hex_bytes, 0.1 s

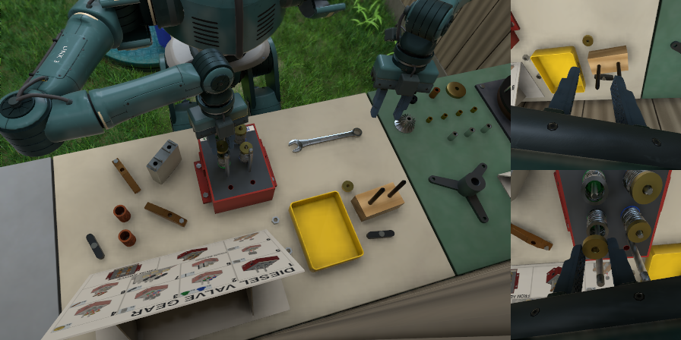R -36 713 397, 5 99 -16, 91 2 42, 29. L 315 641 450, -3 97 -26, 100 1 -8, 39. Base. Camera 881, 5 90 43, 100 -5 0

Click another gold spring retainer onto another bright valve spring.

80480B7FB800800800D6E800800800800800800A4E800800800
